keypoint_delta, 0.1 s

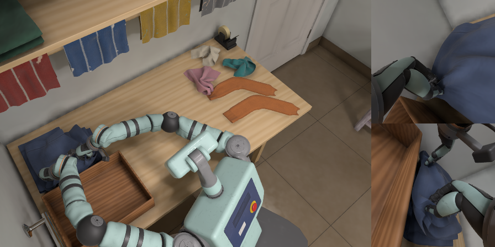R -408 1189 624, -9 99 12, -99 -7 -15, 3, tips 14 33 104, 18 49 106, 4 48 105. L -531 1190 531, -9 99 12, 100 8 5, 4, tips 12 -19 104, 17 -34 102, 4 -37 104. Base. Camera 2052, 1 83 56, 100 -2 0

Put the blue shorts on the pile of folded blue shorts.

R498508505504501488513502490t504530483i497474487m500490495 L497507504503501489512503489t505463484i497518489m501510494 B500500500
